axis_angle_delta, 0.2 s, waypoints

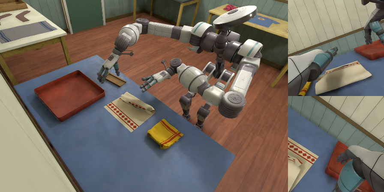R 830 -428 128, 8 0 -100, 100 -1 8, 119, tips 21 -14 152, 30 130 154, 6 131 154. L 684 -181 95, 47 -21 -86, -88 -13 -45, 34, tips 72 -128 93, 37 -174 124, 6 -189 126. Base. Camera 1374 351 877, -55 -46 -70, -69 72 8

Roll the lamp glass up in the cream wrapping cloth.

right position: 0.0 0.0 0.0; thumb: 0.0 0.0 0.0; index: 0.0 -0.1 0.0; middle: 0.0 0.0 0.0
left position: 0.6 -1.0 -3.9; rotation: 0.00 0.00 1.00 5.5; gripper: 3.3; thumb: 0.0 0.0 -0.1; index: 0.0 0.1 0.0; middle: 0.0 0.0 0.0
base: 0.0 0.0 0.0
